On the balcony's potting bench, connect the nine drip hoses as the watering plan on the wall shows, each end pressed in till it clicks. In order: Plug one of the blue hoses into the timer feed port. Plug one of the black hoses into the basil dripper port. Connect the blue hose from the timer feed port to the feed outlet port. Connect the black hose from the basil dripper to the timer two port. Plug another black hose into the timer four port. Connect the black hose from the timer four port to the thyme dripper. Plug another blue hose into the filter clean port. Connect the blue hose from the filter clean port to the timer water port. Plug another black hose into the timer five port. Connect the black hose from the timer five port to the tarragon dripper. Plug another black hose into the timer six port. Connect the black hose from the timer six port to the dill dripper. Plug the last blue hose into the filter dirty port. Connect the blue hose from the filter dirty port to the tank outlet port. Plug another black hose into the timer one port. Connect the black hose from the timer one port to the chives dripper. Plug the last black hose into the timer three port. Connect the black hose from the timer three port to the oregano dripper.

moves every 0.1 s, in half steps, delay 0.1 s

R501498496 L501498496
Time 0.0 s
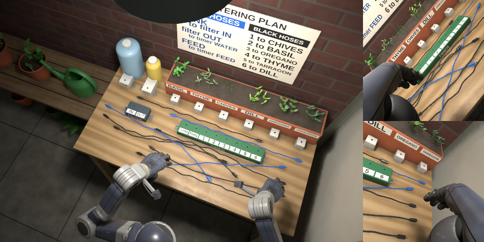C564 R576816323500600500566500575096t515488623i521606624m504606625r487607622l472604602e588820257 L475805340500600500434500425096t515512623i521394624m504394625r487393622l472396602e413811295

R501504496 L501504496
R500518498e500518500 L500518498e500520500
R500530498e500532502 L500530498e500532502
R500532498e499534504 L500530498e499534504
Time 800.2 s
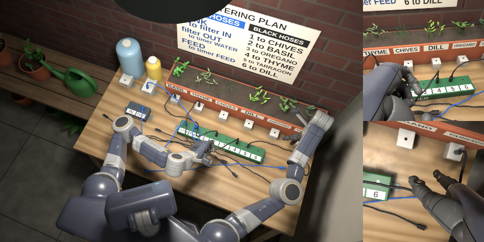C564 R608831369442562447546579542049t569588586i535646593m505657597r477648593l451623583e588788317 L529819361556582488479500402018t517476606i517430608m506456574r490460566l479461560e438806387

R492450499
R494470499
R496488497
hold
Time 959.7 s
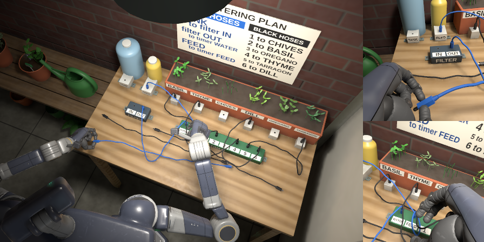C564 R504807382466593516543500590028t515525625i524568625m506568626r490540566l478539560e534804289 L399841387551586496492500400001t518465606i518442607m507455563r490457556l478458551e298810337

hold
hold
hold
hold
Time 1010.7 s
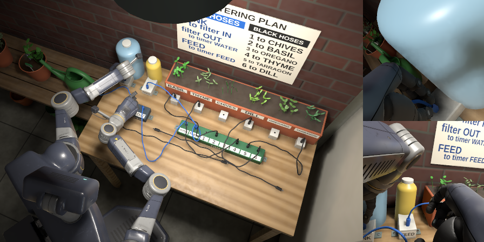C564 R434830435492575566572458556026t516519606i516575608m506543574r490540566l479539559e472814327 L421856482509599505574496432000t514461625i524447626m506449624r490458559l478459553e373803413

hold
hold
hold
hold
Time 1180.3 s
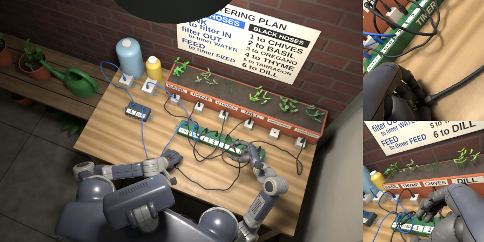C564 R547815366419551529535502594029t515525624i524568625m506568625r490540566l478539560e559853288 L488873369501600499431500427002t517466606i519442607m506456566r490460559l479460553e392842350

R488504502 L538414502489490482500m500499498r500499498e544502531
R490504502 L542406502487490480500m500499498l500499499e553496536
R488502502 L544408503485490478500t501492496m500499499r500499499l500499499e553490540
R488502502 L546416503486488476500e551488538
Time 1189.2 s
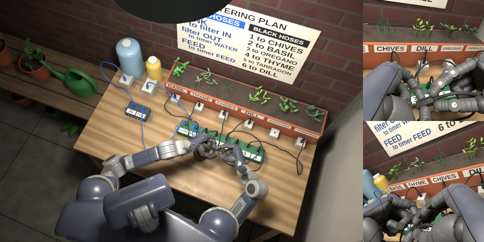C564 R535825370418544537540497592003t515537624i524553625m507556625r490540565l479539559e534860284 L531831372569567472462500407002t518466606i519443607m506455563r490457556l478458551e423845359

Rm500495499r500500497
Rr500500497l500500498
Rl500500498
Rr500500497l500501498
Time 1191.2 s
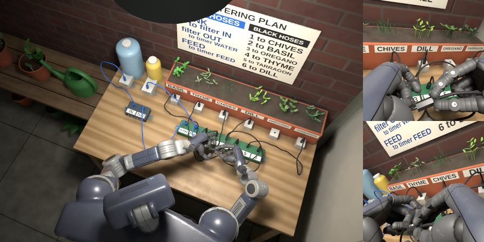C564 R535825370418544537540497592000t515538624i523552625m506555626r490541560l479540554e534860284 L531831373569567472462500407027t516482607i517425607m506456575r490459565l478460558e423845359

R512490500496508499500 L483490505l500501501
R528484500490516497500 L481490507m500501500
R544480501485522494500 L482490509500502498500
R554476502481526493500 L486490512500504498500
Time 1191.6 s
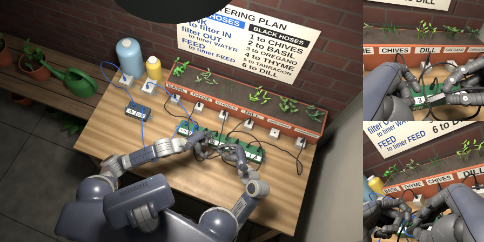C564 R538823371421547540545501589000t515538624i523552625m506555626r490541560l479540554e539860285 L527829374569567472463500407026t516482607i517425607m506456575r490460566l479461560e421845359

R560474503479530493500e595470516 L494492515502506498500
R560474503477530492500 L502496516504508499500
R558474505477530492500 L510498514502510498500
R557476509479530493500 L514500512502510498500
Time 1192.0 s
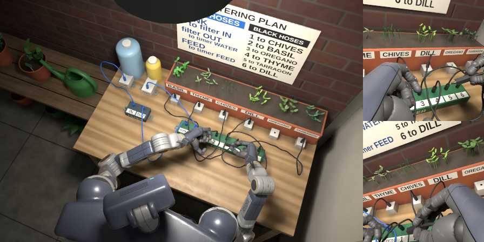C564 R552818372434558547564511576000t515538624i523552625m506555626r490541560l479540554e558854289 L526828378568567470458502409026t516482607i517425607m506457575r490460566l478461560e419844360

R555480512479530493500 L514502512502510498500
R554484514479530493500 L517502511502508498500
R552488520479530493500 L517502511502508498500
R551492524479530493500 L516502513503510496500e502486514
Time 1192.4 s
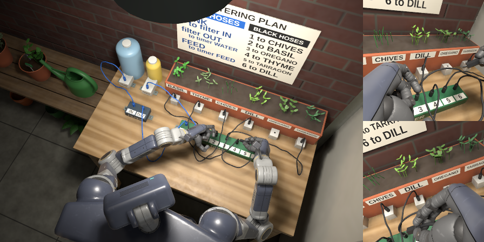C564 R567814376450571550582519554000t515538624i523552625m506555626r490541560l479540554e577840298 L530828381566567466451504413026t516482607i517425607m506457575r490460566l478461560e420841363

R550496528479530493500 L514502512503510496500
R548498530479530491500e537446534 L514502512502508498500
R546500531479530491500e543436525 L517502511502508498500
R547500534479530493500e546422519 L517502511504510499500
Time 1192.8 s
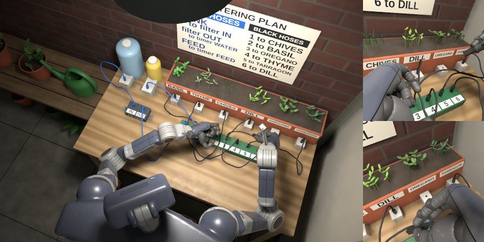C564 R579814383466581547593520531000t515538624i523552625m506555626r490541560l479540554e585827305 L534829384565566462445506417026t516482607i517425607m506457575r490460566l478461560e421839366

R550500532479530493500e539420520 L517502511504510499500
R548500532479530493500e533416523 L514500512503508496500
R547502534479530493500e526416526 L514502512503508496500
R545508535479530493500e510430540 L514502512502508498500
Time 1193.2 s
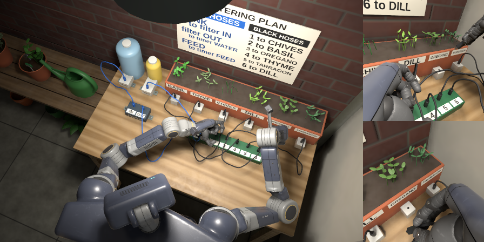C564 R590815389479589540598519508000t515538624i523552625m506555626r490542560l479540554e592814308 L538830387563566459440509421026t516482607i517425607m506457575r490460566l478461560e422837368

R543518535479530493500e494454550 L516502513502510498500
R541530537481528491500 L516502513502510498500
R536546540481528491500 L515502510502508498500
R530562539481526493500 L513500510503508496500
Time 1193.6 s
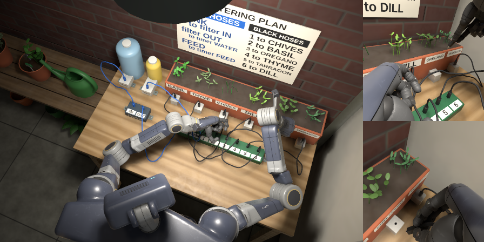C564 R601820397492596528598513483000t515538624i523552625m506555626r490542560l479540554e592802318 L542831390560566456434511426026t516482607i517425607m506457575r490460566l478461560e425834370

R525572536485522494500 L513500508503508496500
R518576527489518494500 L511500508502506498500
R509572518492512497500e475510531 L509500507502504498500
R503562509496506499500e483512518 L507500505500504498500
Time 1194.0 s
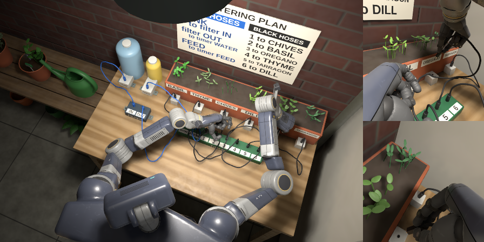C564 R607835405501599517594505465000t515538624i523552625m506555626r490542560l479540554e584803330 L545831392559566454430513430026t516482607i517425607m506457575r490460566l478461560e428832372

R500552502 L506500503500504500500
R498548500 L506500503502504500500
R498536498500500498500
R496516497
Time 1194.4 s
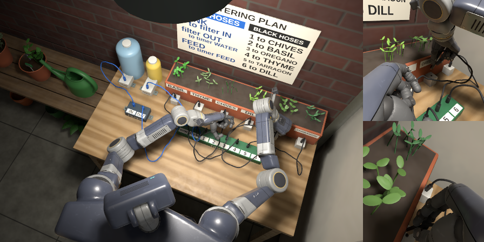C564 R608848407501599515593504463000t515538624i523552625m506555626r490542560l479540554e582807331 L547831393558566452428514432026t516482607i517425607m506457575r490460566l478461560e430831373

hold
hold
hold
R498504488
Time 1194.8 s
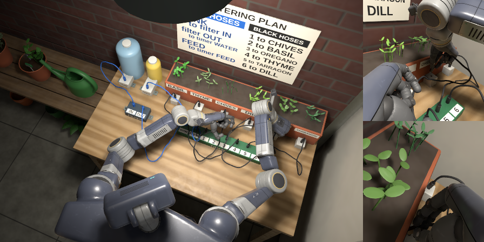C564 R608850407502599515593503463000t515538624i523552625m506555626r490542560l479540554e581808331 L547831394558566452428514432026t516482607i517425607m506457575r490460566l478461560e430831373

R497510477
R497506481
R497500493
hold
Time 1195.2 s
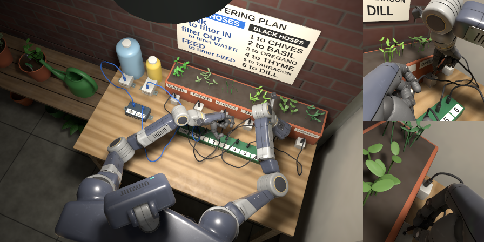C564 R608852404502599515593504463000t515538624i523552625m506555626r490542560l479540554e583810328 L547831393558566452428514432026t516482607i517425607m506457575r490460566l478461560e430831373

L498500500
hold
hold
R498500498
R496504499
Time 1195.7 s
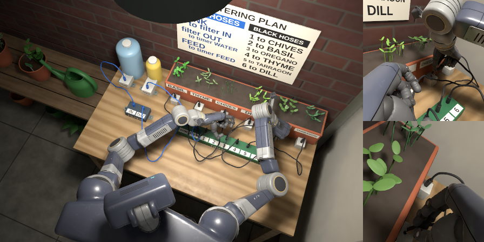C564 R608852404502599515593504463000t515538624i523552625m506555626r490542560l479540554e583810328 L547832394558566452428514432026t516482607i517425607m506457575r490460566l478461560e431831373

R496506501
R498506502
R498504500
hold
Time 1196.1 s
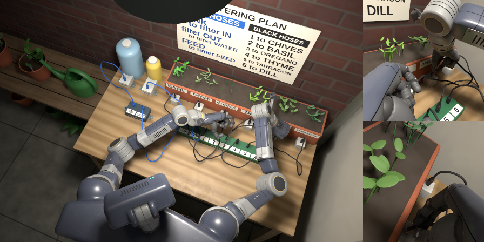C564 R608854404502599515593504463000t515538624i523552625m506555626r490542560l479540554e582811329 L547832394558566452428514432026t516482607i517425607m506457575r490460566l478461560e431831373

hold
hold
R498500500
R498500502i500498500l500500501
R497500504
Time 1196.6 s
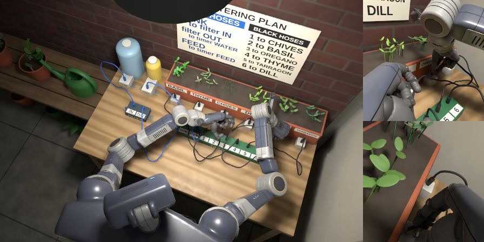C564 R608854404502599515593503463000t515538624i523552625m506555626r490542560l479540554e582811329 L547832394558566452428514432026t516482607i517425607m506457575r490460566l478461560e431831373

R497500506
R497500506
R497500506
R497500506
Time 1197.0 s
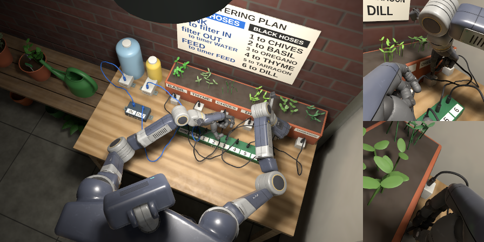C564 R608854405502599515593503462000t516538624i524552625m506555626r490542560l478540555e581810330 L547832394558566452428514432026t516482607i517425607m506457575r490460566l478461560e431831373

R497500506
R497502506
R497502506
hold
